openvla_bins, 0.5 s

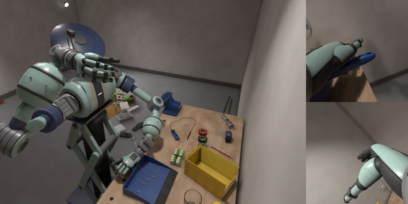R -119 -112 601, 99 9 6, 2 42 -91, 96, tips 15 -12 123, 21 106 124, 4 106 125, -13 107 122. L -181 394 1114, -49 83 26, 38 -7 92, 0, tips 64 -96 79, 23 -81 105, 5 -84 111, -13 -79 106. Camera 920, 0 -86 -51

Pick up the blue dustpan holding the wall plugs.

128 128 128 128 128 128 255 128 128 128 128 128 128 128 128 128 128 128 128 131 134 140 128 128 128 0 128 128 128 128 128 128 128 128 128 128 128 128
